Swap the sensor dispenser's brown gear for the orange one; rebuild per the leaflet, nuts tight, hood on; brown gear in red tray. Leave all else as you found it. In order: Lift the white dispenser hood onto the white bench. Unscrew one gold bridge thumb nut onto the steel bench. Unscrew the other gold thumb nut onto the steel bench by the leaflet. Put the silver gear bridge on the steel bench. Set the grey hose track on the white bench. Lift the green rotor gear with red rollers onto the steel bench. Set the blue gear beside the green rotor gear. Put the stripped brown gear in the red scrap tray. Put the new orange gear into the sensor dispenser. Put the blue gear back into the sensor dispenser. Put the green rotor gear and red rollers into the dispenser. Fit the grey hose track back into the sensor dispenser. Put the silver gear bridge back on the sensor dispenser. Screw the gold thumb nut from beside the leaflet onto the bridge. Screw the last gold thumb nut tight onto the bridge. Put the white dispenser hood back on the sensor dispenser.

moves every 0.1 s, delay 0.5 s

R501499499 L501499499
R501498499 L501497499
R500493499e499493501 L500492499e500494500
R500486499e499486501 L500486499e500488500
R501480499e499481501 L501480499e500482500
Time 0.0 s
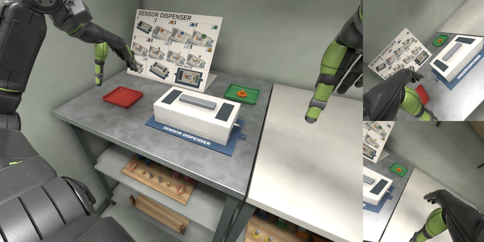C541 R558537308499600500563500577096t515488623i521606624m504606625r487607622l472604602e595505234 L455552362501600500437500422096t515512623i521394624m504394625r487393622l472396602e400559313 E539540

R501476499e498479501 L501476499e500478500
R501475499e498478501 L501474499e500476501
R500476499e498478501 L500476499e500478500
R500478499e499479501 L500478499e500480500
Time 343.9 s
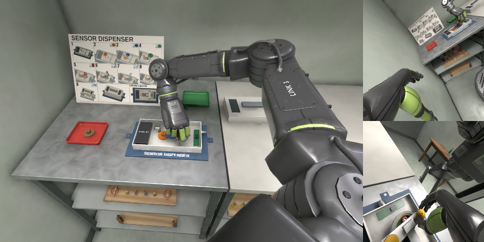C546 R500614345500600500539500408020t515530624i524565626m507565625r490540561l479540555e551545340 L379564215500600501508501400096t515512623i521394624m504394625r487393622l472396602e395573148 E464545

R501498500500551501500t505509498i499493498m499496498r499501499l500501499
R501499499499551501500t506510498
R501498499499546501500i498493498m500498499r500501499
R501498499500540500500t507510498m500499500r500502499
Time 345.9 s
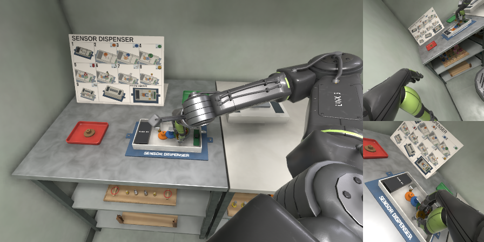C545 R500613345498600499485500599017t516532624i523562624m506565625r490542558l479541553e581548330 L379564215500600501508501400096t515512623i521394624m504394625r487393622l472396602e394573149 E464545

R501500499500531498500t501508498i499497499m500494498e474486503
R502500499500517499500i499496499m500493498r500501499l500500499
R502499499500506499500t501509498r500501498
Rl500501498
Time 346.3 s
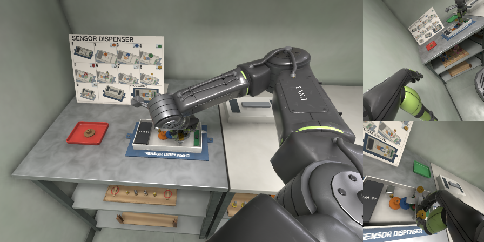C546 R500614345498600499559502581019t517531624i524563625m506566624r490541559l479541553e560549339 L379564215500600501508501400096t515512623i521394624m504394625r487393622l472396602e395574148 E464545

Rm499492497r499501498
Rt501507498i499497499m499494498r500501499
R502500499500497500500t500503499i500499499m500498499r500500501l500500501e498495499
R502499499500492500500t500499500i500501500m500501500l500499501e501489499
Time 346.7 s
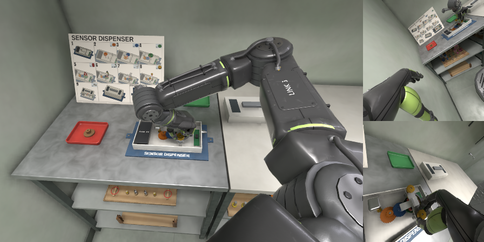C546 R500614345499600500585501553019t516531624i524563625m507566624r490542558l479541553e550544340 L379564215500600500508500400096t515512623i521394624m504394625r487393622l472396602e395573148 E464545

R502499499500476499500t500497500i500504500m501503500e508487498
R502499500500459499500t500497500m500504500
R502499500500450500500m500502500
R501498500501449500500i500502500m500499500
R501499500501448500500m500499500
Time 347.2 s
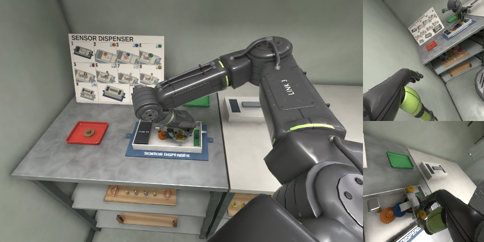C546 R500614345500600500584500554019t516530624i524563625m506566625r490543557l478542551e549543340 L379563215500600501508500400096t515512623i521394624m504394625r487393622l472396602e395573148 E464545

R501499501501448500500t500499500i500502500e554503481
R501499501501449501500r500499501l501500501
R501499501501450501500
R501499501501454501500m500503501
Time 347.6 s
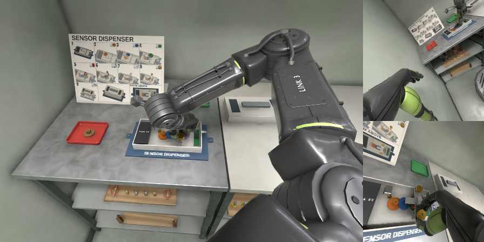C546 R501614345500600499547501588026t516527624i524566625m507569625r490543558l478541552e558540339 L379564215500600501508501400096t515512623i521394624m504394625r487393622l472396602e395573148 E464545

R501499501501458501500
R501499502501462501500r500500502l500499502
R500499502500465500500t499499500r500498503
R500499502500468500500r500498503
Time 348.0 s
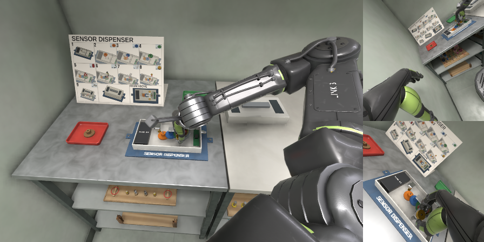C545 R500614345501600499471501596026t516526624i524568625m506566624r490542558l478541552e579542331 L379564215500600501508501400096t515512623i521394624m504394625r487393622l472396602e395574148 E464545

R500499502501469501500r500498503l500500502e499502500
R500499502501468500500r500500502e496505504
R500499501500467500500r500500502l500500502
R500500500500466500500t500499500r500500502l500500502e490507510
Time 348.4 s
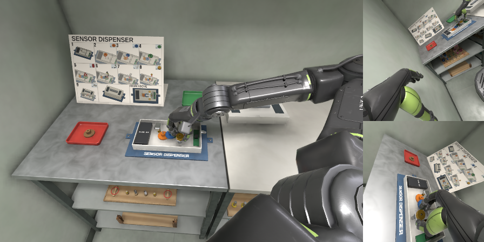C546 R500615345501600500419500559028t516526624i524569625m506569625r490542559l479541553e593545322 L379564215500600501508501400096t515512623i521394624m504394625r487393622l472396602e395574148 E464545

R500500500501462500500r500500502
R500500499500457500500l500500502
R499499500500461500500r500501501l501499502
R499500500500469500500
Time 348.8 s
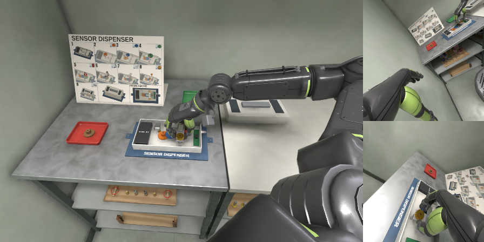C546 R500614346501600500401501514029t515525624i524569625m506569625r490539563l478540556e593546322 L379564215500600501508501400096t515512623i521394624m504394625r487393622l472396602e395573148 E464545

R500499500500482500500
hold
hold
Rt500502500i500498500m500497500
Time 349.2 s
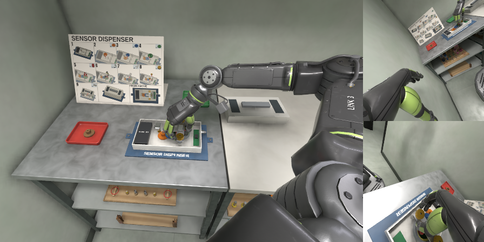C546 R500614346500600500409500458029t515525624i524569625m506569625r490539565l478540558e585548327 L379564215500600501508501400096t515512623i521394624m504394625r487393622l472396602e395573148 E464545

Rt500504500i500497500m500496500
R500500500m500496500
Rt500503500i500497500m500496500
Rt500503500i500497500m500496500
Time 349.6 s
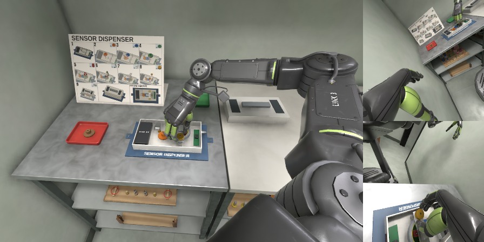C546 R500614345500600500425500433029t515524624i524569625m506569625r490540566l479539560e580549331 L379564215500600501508501400096t515512623i521394624m504394625r487393622l472396602e395573148 E464545

Rt500503500i500501500m500496500
Rt500499500i500501500m500501500
Rt500503499i499498499m500499499l500500499
Rt500508498i499496499m500497498r500500497l500500497
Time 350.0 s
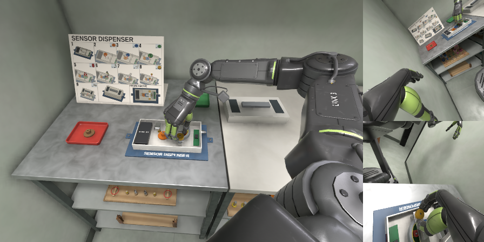C546 R500614346500600500425500434023t515528624i524566625m506566625r490540566l479539560e579549331 L379564215500600501508501400096t515512623i521394624m504394625r487393622l472396602e395573148 E464545

Rt500504499i500497500m500498499
R501499500500501500500t500504499m500498500r500500497l501500497
R501499500500517500500t501505499i500497500m500497500r500500497l501501498
R501500500500537500500t501506499i499496499m500497499l501501498
R501499499500544501500t501507499i499495499m500497499r500500497l500500498
R501499498500542501500t503508499m499497499l500500498
R501499498499539501500t505509498i499494499m499496499r500500497l500500498
